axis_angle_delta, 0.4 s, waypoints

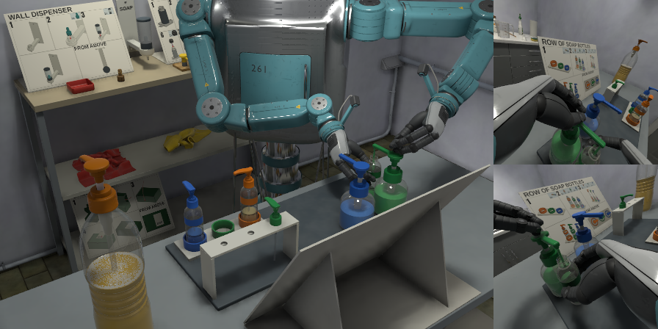R 387 275 78, 20 80 -56, 97 -26 -2, 31, tips 15 22 124, 24 68 125, 6 69 125. L 422 322 178, 22 -79 -57, -97 -26 -1, 0, tips 16 -42 123, 23 -52 125, 6 -48 123. Base. Camera 1510 220 707, -86 -19 -48, -21 98 -2

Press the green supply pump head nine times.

right position: 0.0 0.1 -0.1; gripper: 1.6; thumb: 0.3 2.7 -0.8; index: -0.2 -1.1 -0.3; middle: -0.1 -1.4 -0.6
left position: 0.1 0.0 -2.0; rotation: 0.38 0.91 -0.17 0.4; thumb: 0.0 -0.2 -0.1; index: 0.0 0.1 0.0; middle: 0.0 -0.2 0.1
base: 0.0 0.0 0.0
